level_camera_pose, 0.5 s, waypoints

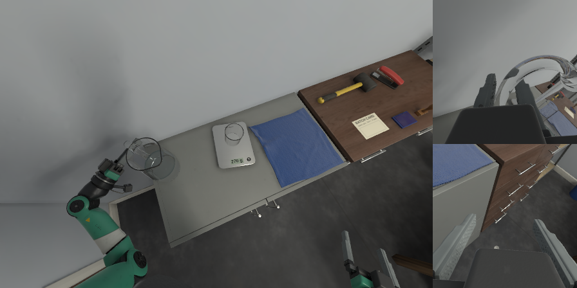R 446 537 -120, 51 57 65, 85 -21 -49, 80. L -285 501 202, 51 0 86, 63 -68 -38, 25. Base. Head 20 69. Camera 1525, 0 93 36, 100 0 0
R612634220551557565585479451080 L429625301551500586563432462025 B500500500 E500500

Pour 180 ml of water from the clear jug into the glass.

L429625301551500586560429464000 B524447555
